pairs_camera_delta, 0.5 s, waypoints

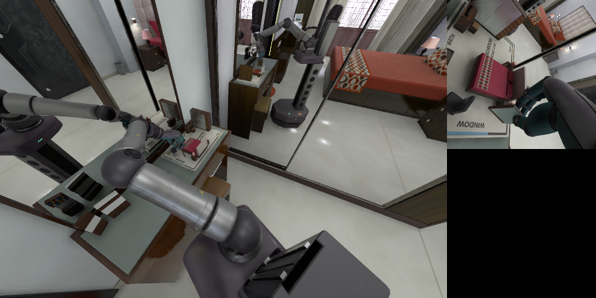R -247 -12 841, 27 77 58, 74 -55 38, 1, tips 15 38 125, 23 54 126, 6 53 126, -10 43 56, -22 41 51. Base. Head -38 48. Camera 775, 0 -66 -75

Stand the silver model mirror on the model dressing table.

position x=+13 y=-82 z=+48 rotation rx=+4.2 ry=-23.7 rz=-28.9 grip=-1 thumb thumb_x=+0 thumb_y=+14 thumb_z=-5 index index_x=-1 index_y=-7 index_z=-3 middle middle_x=-1 middle_y=-8 middle_z=-4 ring ring_x=+0 ring_y=+0 ring_z=+0 little little_x=+0 little_y=+0 little_z=+0 | base forward=+0 left=+0 turn_left=+0.0 | head pan=+0.1 tilt=+0.0
